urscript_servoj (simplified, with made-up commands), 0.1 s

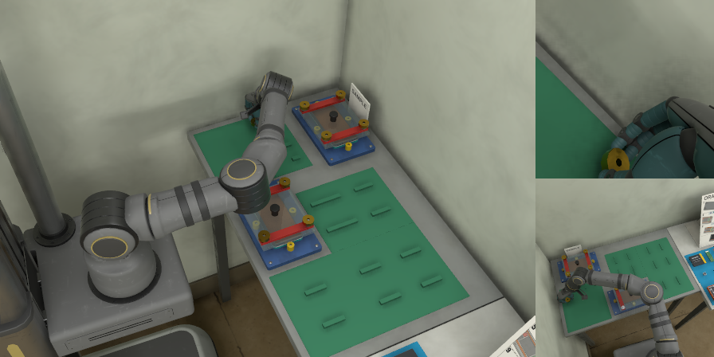R joints 12 83 84 77 -62 54 -35, 469 350 821, 0 0 -100, -4 100 0, 19, tips 13 23 104, 18 54 105, 3 55 105. Torso joints 475. Base. Camera 89 -765 1923, 23 62 -75, 94 -35 0
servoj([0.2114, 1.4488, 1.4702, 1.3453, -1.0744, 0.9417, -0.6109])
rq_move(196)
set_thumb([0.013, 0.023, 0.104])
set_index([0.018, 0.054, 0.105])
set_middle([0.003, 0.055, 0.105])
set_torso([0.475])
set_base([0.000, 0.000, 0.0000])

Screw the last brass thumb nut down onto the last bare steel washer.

servoj([0.2643, 1.4165, 1.4826, 1.4096, -1.0640, 0.9442, -0.5845])
rq_move(243)
set_thumb([0.014, 0.033, 0.102])
set_index([0.018, 0.049, 0.103])
set_middle([0.003, 0.051, 0.104])
set_base([0.000, 0.000, 0.0005])
